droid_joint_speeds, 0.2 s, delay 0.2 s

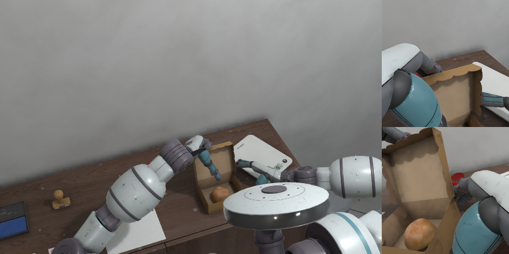R joints -61 103 75 135 -165 15 -58, 605 -117 31, 5 82 -57, 99 4 14, 119, tips 21 -24 146, 30 141 147, 6 141 148. L joints 98 39 -51 126 60 -75 76, 661 -41 145, -10 -56 -82, -98 17 0, 119, tips 21 14 152, 30 -130 154, 6 -130 154. Torso joints 267. Camera -472 427 1462, 69 -24 -68, -34 -94 -2

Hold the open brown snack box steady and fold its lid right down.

[0.00, 0.00, 0.00, 0.00, 0.00, 0.00, 0.00, 0.00, 0.000, 0.019, 0.006, 0.000, -0.014, 0.006, 0.000, -0.005, 0.001, 0.00, 0.00, 0.00, 0.00, 0.00, 0.00, 0.00, 0.00, 0.000, 0.000, 0.000, 0.000, 0.000, 0.000, 0.000, 0.000, 0.000, 0.000]
